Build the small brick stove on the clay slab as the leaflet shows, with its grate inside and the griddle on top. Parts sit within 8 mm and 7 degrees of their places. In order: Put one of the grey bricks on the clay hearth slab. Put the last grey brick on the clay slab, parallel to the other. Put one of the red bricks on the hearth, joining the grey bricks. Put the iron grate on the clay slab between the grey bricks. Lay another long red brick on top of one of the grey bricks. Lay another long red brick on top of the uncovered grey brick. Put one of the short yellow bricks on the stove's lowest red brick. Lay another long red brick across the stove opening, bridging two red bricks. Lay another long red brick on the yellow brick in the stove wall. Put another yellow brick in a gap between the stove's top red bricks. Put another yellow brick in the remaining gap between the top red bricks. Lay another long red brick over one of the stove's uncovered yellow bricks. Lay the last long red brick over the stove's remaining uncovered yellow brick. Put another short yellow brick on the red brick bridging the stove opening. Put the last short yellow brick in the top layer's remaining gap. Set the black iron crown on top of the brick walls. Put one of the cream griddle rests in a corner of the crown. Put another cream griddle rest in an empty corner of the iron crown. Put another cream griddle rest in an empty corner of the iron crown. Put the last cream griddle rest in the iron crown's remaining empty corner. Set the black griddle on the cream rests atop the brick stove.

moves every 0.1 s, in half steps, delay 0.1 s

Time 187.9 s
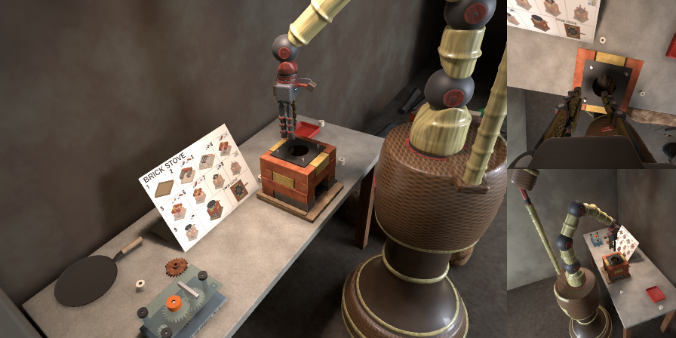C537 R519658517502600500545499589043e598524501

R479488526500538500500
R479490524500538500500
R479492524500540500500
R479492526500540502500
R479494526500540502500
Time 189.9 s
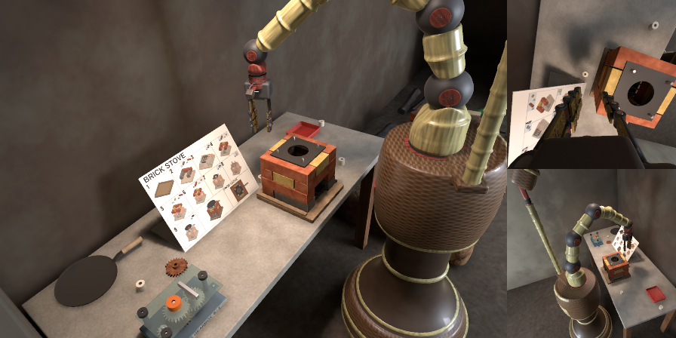C537 R494669542500600499594499465043e575537515

R482584522500536502500
R484598518500530502500
R488606515502524502500
R495606508502514502500
R500604502502506502500
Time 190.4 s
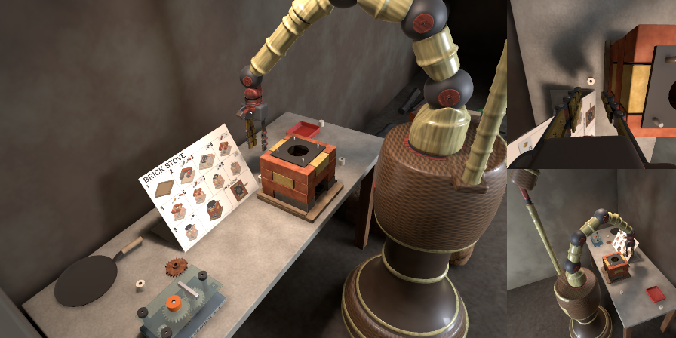C537 R489697547501600499580499440043e560555522

R502592500
R502580500
R504566498
R502554498
R502530500
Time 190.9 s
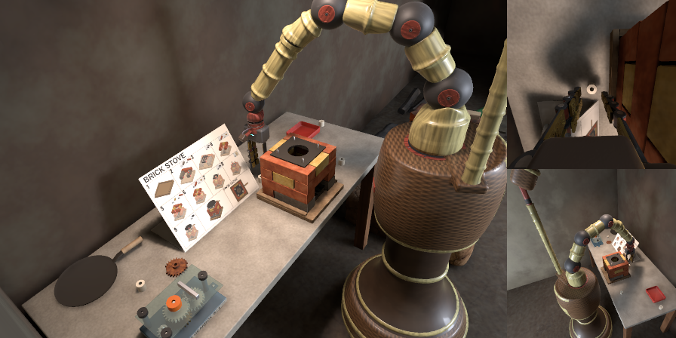C537 R489718547500600500579500439043e552568525

hold
hold
hold
hold
hold
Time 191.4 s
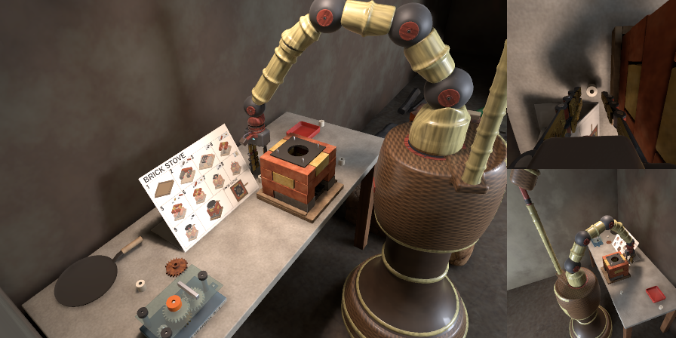C537 R489719548500600500579500439043e552568525

R500498498
hold
R500496498
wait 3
R504512500
R508526501
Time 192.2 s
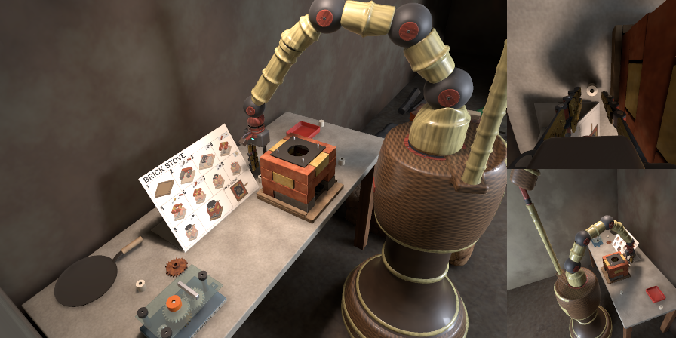C537 R488719547500600500579500439043e552569525

R508538499
R502538500
R500534500
R502526500
R502512498
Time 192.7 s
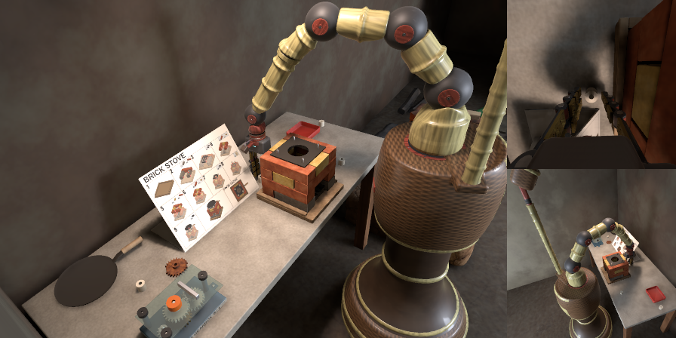C537 R489730547500600500579500439043e548576526

hold
hold
hold
R502496500500500500475
hold
hold
